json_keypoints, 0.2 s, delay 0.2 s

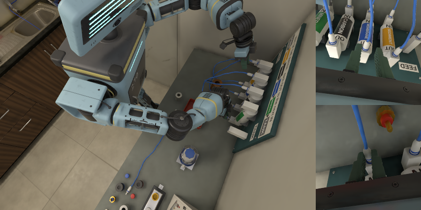R 585 -19 67, 40 -12 -91, 28 96 0, 13. L 598 165 313, 40 -11 -91, 27 96 1, 26. Base. Camera 374 -414 935, -21 40 -89, 96 25 -12
{"right": {"points": [537.0, -4.0, 176.2, 580.4, -34.4, 67.3, 589.7, -2.6, 67.1]}, "left": {"points": [549.8, 177.5, 421.7, 604.3, 187.0, 312.7, 591.9, 142.6, 312.4]}, "base": [0.0, 0.0, 0.000]}

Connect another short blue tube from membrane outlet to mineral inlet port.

{"right": {"points": [549.7, -12.0, 176.6, 596.0, -36.7, 68.2, 601.7, -17.2, 68.1]}, "left": {"points": [550.6, 177.3, 421.1, 605.0, 186.8, 312.1, 592.6, 142.4, 311.7]}, "base": [0.2, -0.1, 0.000]}
